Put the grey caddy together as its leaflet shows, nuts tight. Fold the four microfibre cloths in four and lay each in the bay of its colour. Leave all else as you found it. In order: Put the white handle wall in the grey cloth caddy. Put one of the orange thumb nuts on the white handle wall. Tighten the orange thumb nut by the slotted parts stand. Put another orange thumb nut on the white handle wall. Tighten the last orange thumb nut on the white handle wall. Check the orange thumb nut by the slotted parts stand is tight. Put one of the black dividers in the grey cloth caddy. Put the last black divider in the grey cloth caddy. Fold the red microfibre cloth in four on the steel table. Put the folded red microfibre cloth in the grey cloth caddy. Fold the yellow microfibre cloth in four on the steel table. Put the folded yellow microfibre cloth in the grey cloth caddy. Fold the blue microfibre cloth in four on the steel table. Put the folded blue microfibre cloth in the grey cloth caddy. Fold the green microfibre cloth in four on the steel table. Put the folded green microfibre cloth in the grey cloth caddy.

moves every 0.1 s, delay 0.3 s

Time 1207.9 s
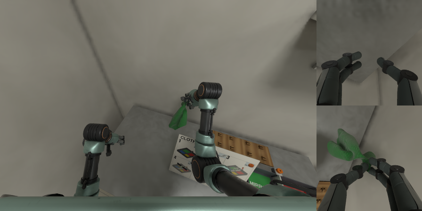C549 R545620362489584553486446583000t500490646i512507648m488504647e548623270 L437656310500598521402504482032t500525645i512476646m488476647e434633226 E500549

hold
B500502500
B502511500
B505524500
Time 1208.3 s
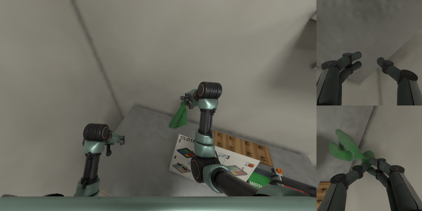C549 R545620361489584553486446583000t500490646i512507648m488504647e548623270 L437656310500598521402504482032t500525645i512476646m488476647e433633226 E500549

B509539499
B511550499
B513559500
B513561500
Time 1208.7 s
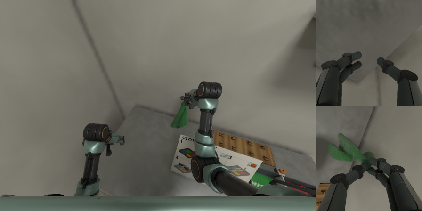C549 R544620362489584553486446583000t500490646i512507648m488504647e545623271 L436656311499598521402503482032t500525645i512476646m488476647e430633227 E500549

B513562499
B512556499
B511549500
B508536500
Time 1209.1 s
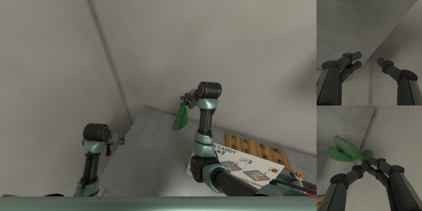C549 R546620361490584553486446583000t500490646i512507648m488504647e550623270 L438656310500598521402504482032t500525645i512476646m488476647e435633226 E500549

B505523500
B500509500
B493505498
B482508495
